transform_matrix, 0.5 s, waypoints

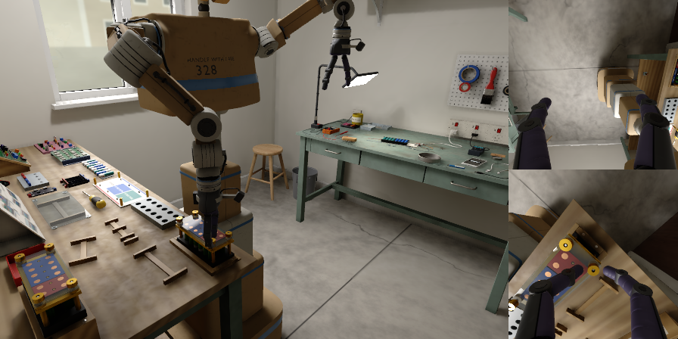R 393 -287 896, 0 0 -100, 66 -75 0, 29, tips 0 -23 145, 0 23 147. L 362 305 1242, 0 0 -100, 0 -100 0, 126, tips 0 75 146, 0 -74 147. Base. Camera 984 -708 1371, -67 65 -36, 70 72 0
right matrix: 0.749 0.663 -0.001 0.393 0.663 -0.749 0.002 -0.287 0.001 -0.002 -1.000 0.896; gripper: 0.029; thumb: 0.000 -0.023 0.145; index: 0.000 0.023 0.147
left matrix: 1.000 0.001 -0.002 0.362 0.001 -1.000 -0.001 0.305 -0.002 0.001 -1.000 1.242; gripper: 0.126; thumb: 0.000 0.075 0.146; index: 0.000 -0.074 0.147
base: 0.000 0.000 0.000

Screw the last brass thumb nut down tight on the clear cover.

right matrix: 0.739 0.674 -0.002 0.394 0.674 -0.739 0.002 -0.287 0.000 -0.003 -1.000 0.893; gripper: 0.020; thumb: 0.000 -0.019 0.146; index: 0.000 0.018 0.147
